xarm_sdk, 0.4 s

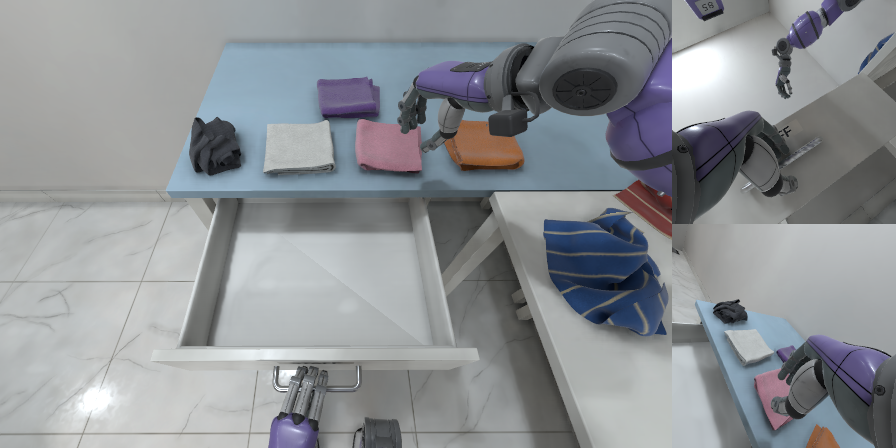R 515 -125 972, 17 11 -98, 80 56 21, 27, tips 15 26 124, 21 67 125, 4 68 125, -13 68 122. L 192 30 721, 79 -21 -57, -55 15 -82, 35, tips 15 -22 124, 21 -71 125, 4 -72 125, -12 -72 122. Base. Head 0 57. Camera 167 0 1262, 54 0 -84, 0 -100 0
right.set_servo_cartesian([515.1, -124.9, 971.6, 168.2, 0.3, 124.7])
right.set_gripper_position(235)
right.move_thumb(15.0, 25.9, 124.1)
right.move_index(21.1, 67.3, 125.1)
right.move_middle(3.9, 67.7, 124.9)
right.move_ring(-12.8, 67.8, 122.0)
left.set_servo_cartesian([191.9, 30.4, 720.9, -124.8, 0.0, -105.0])
left.set_gripper_position(306)
left.move_thumb(14.7, -21.8, 124.4)
left.move_index(21.0, -71.1, 125.2)
left.move_middle(4.4, -71.5, 124.8)
left.move_ring(-12.2, -71.8, 121.6)
base.move(0.0, 0.0, 0.0)
head.move(-0.1, 57.4)

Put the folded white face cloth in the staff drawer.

right.set_servo_cartesian([515.0, -124.8, 971.9, 168.2, 0.3, 124.7])
right.set_gripper_position(232)
right.move_thumb(14.9, 25.3, 124.0)
right.move_index(21.1, 66.9, 124.8)
right.move_middle(4.0, 67.6, 124.8)
right.move_ring(-12.8, 67.9, 122.0)
left.set_servo_cartesian([185.7, 36.3, 724.9, -124.9, 0.0, -112.5])
left.set_gripper_position(305)
left.move_thumb(14.3, -21.2, 124.5)
left.move_index(20.7, -71.2, 125.0)
left.move_middle(4.4, -71.4, 124.9)
left.move_ring(-12.1, -71.9, 121.6)
base.move(0.0, -0.1, 0.0)
head.move(-0.1, 57.2)
